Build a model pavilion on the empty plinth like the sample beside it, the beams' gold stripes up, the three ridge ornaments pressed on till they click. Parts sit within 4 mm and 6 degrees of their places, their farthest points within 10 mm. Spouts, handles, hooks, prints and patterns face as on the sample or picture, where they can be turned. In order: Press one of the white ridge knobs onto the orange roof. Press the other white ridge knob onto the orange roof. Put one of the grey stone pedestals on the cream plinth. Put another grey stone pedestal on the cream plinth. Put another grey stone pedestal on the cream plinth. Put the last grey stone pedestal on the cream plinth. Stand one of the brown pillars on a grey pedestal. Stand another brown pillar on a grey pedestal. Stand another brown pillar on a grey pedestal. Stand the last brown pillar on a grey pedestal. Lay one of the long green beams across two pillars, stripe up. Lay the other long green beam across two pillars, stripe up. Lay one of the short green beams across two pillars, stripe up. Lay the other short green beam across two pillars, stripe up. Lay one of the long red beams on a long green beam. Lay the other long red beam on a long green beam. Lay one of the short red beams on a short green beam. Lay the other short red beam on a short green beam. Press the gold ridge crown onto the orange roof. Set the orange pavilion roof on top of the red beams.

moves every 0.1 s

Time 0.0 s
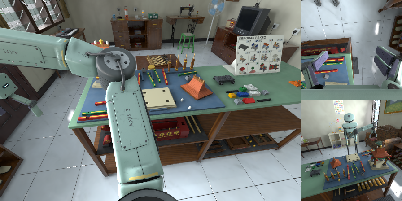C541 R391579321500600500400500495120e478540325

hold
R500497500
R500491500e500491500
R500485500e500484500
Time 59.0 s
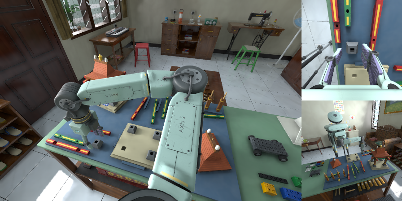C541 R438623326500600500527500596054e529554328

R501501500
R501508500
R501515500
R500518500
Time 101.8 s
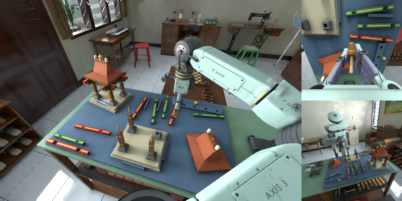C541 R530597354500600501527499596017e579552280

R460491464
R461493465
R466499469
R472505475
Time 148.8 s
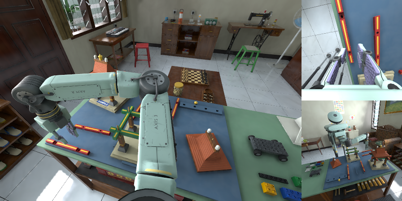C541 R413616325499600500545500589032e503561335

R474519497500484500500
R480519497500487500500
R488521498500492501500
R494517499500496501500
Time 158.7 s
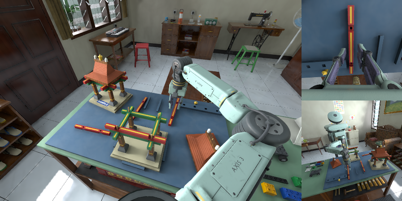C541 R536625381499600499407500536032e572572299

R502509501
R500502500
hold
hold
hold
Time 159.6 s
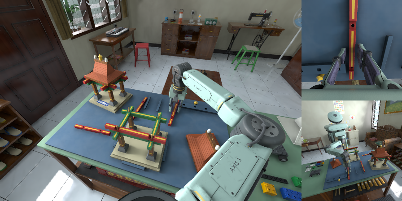C541 R537632382500600500406500534032e573575299

R500507500
hold
R500500500
hold
R500500500500500500468
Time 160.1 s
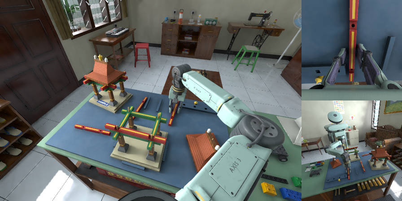C541 R537633382500600500406500534032e573576299

hold
hold
hold
hold
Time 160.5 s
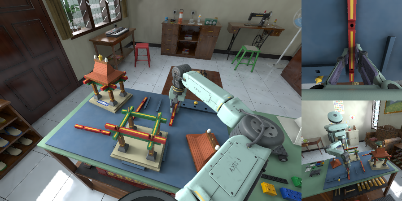C541 R537633382500600500406500534016e573576299

hold
hold
hold
R500498500
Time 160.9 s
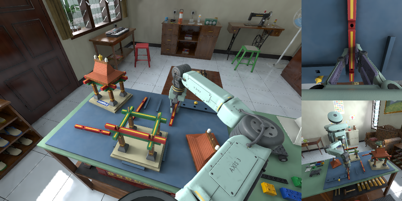C541 R537633382500600500406500534015e573576299

R499489500
R498479498500502500500
R493473493500507500500
R489470488500512500500
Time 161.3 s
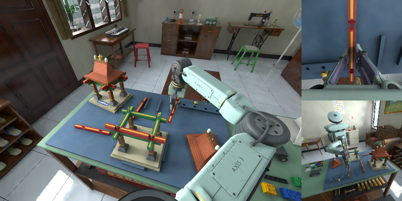C541 R535624380500600500409500541015e573572299

R484468485500515500500
R483467483500517500500
R481466482500519500500
R482466481499519501500
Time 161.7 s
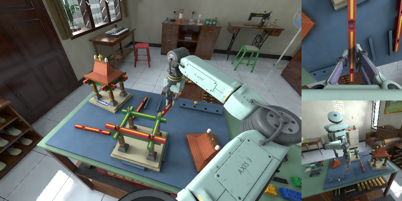C541 R527610373500600501422500563015e573564296

R481465481499519501500
R482466482499518500500
R481466482500518500500
R481466482500518500500
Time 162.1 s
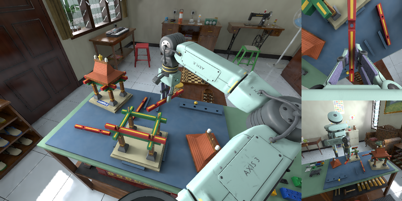C541 R519595365500600501442499582015e572555294

R482469482499518500500
R483473483499518501500
R483477483500518501500
R482478482500518500500
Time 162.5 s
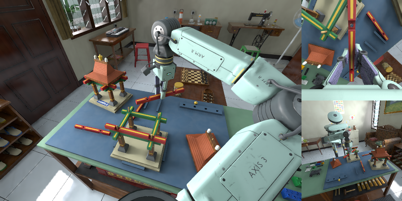C541 R512584357500600501466499594015e570546292

R482484482500518500500
R482490482499518501500
R482493482499518501500
R481492482500518500500
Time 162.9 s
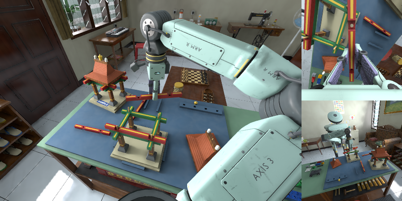C541 R504579350500600500492500600015e568539289

R481493482500518500500e496492498
R482495482500518500500e498500502
R483501483499517501500e499500502
R485508484499516501500e500504504
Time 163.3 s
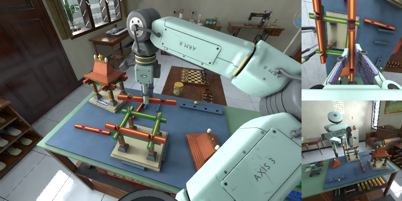C541 R496578342500600500518500598015e567536289

R489514489500511500500e503512507
R494518494500506500500e504514507
R498513498500503500500
R499505499
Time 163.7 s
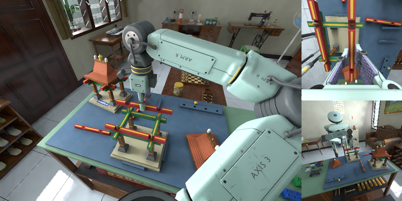C541 R494584340500600500527500596015e568541291

R500500500500500500500
R500499500
hold
hold
R500504501500501500500
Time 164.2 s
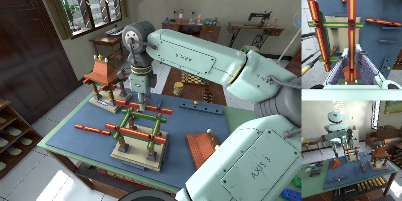C541 R494584340500600500527500596015e568540291

R499509502499502501500
R499511501
R499511500500501500500
R500514500
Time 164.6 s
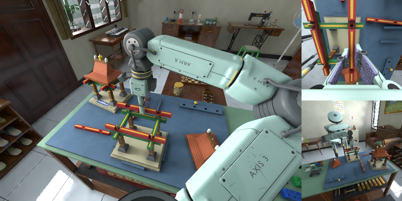C541 R493588340499600500529501596015e568542292

R500518500
R500519500
R500516500
R500510500
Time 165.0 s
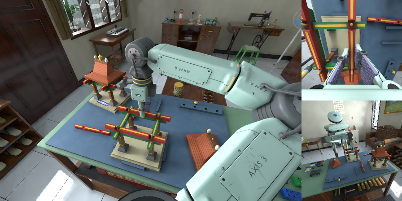C541 R493594340499600500529500596015e569545293

hold
R500505500
R500502500
hold
hold
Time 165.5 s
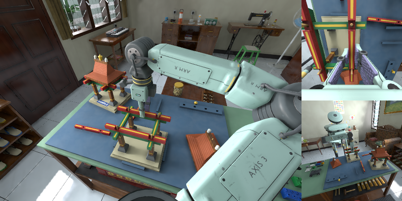C541 R493594340499600500529500596015e569545292

R500502500500499499517
hold
hold
hold
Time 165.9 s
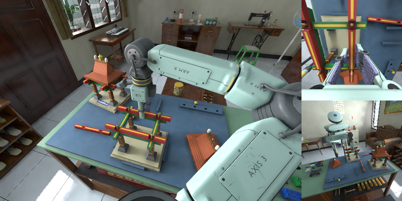C541 R493594340499600500529500596025e569545292

hold
hold
R500494500
R500484501
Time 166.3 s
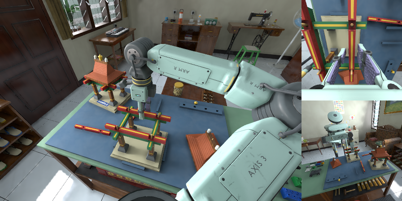C541 R493593340500600500529500596032e569544292

R496476501
R487474502
R476479503
R468486503500499500500e478498525
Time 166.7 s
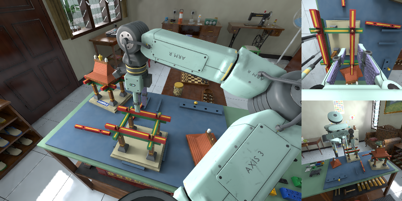C541 R488583341500600500528500596032e564539295

R460492504e474505533
R455498505500499501500
R451502505500498500500
R451506505e463502531
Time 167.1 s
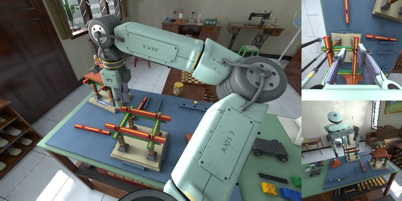C541 R469581343500600499526501596032e551538309

R455510505e466513532
R461514504500499501500
R466521503
R470530503501499501500
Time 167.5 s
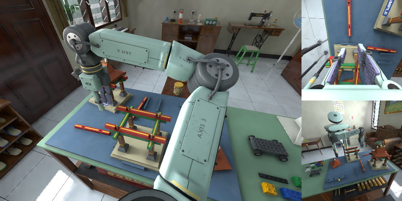C541 R452587344500600499525501597032e537542320

R470539503
R470542504500499501500
R470542504
R470542503501499500500
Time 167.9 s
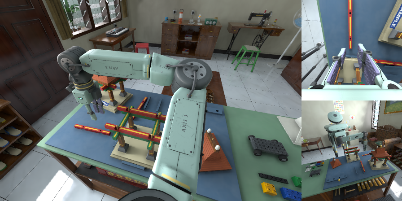C541 R439605346500600499524501597032e527549327

R470542503501499500500
R470542503501499501500
R476537503
R486529501500499501500
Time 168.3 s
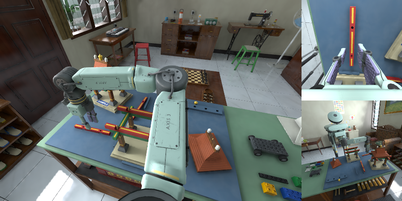C541 R427622347500600500523500597032e516556332

R494518500
R498508500
hold
hold
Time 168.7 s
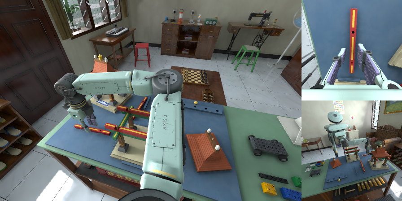C541 R425627347499600500522501598032e514559333

hold
R501506501
R501512501
R500515501
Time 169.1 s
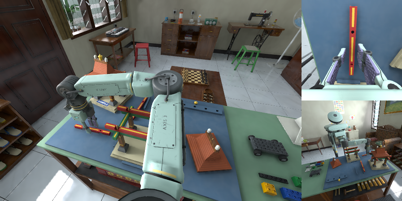C541 R425630347499600500522501598032e514560334

R499513500501500500500
R500507500
hold
hold
R500500500
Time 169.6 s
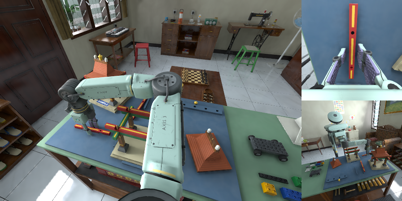C541 R425633347499600500522500598032e514562334

R500500500500500500468
hold
hold
hold
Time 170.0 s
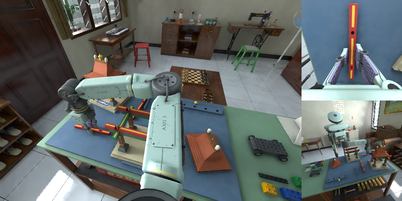C541 R425633347499600500522500598016e514562334

hold
hold
hold
hold
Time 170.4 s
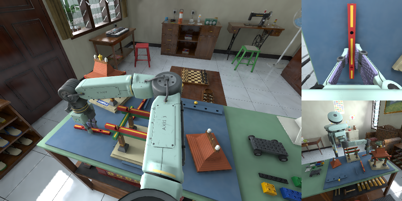C541 R425633347499600500522500598015e514562334

R500498500
R502491500500498500500
R506482502500495500500
R512473503500490500500
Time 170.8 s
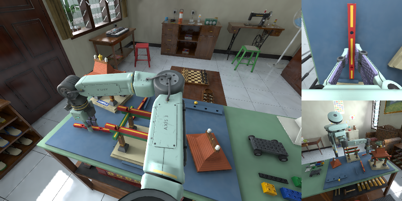C541 R427628348499600501517500599015e515560333

R518467504500486500500
R521464504500483499500
R522463504499482499500
R522463503499482499500
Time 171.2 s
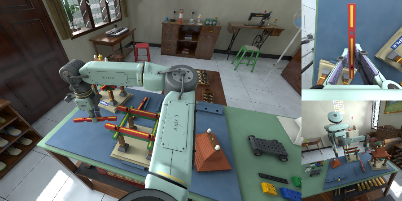C541 R436612350499600500492500600015e523554330

R523461502500482500500
R523463500500482500500
R523463499500482499500
R522463498500482499500
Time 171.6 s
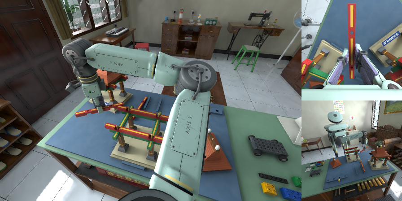C541 R446595350499600501465499594015e531549326

R521464496499483499500
R521469495499483499500
R520477495500484499500
R520485493500483499500
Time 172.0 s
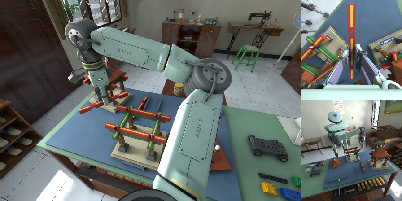C541 R455583347500600500443499582015e537546322

R520491491500483500500
R520493490500482500500
R520493489499482499500e516501491
R519493487499482499500e517494487
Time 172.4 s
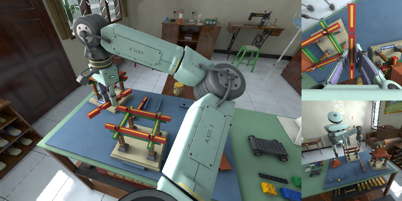C541 R463580343500600500423500564015e544547318

R518493486499482500500e516496488
R517494485500482500500e515502490
R516496485500482500500e515500488
R515502485500483499500e516497486
